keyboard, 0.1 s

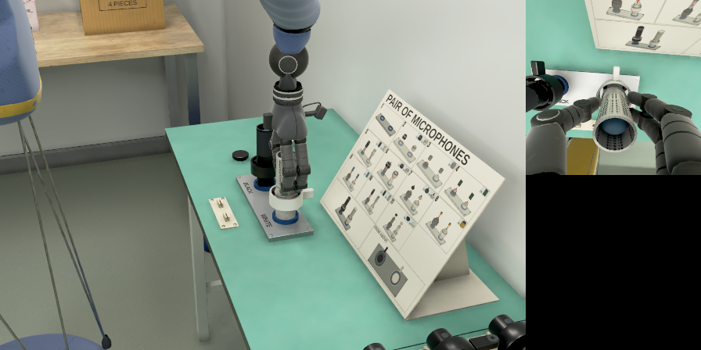R 47 665 1199, -1 100 0, 30 0 -96, 44, tips 0 -34 176, 15 32 178, -15 32 178. Base. Camera 1576, 0 48 88, 100 0 0

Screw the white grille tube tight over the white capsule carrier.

> q11
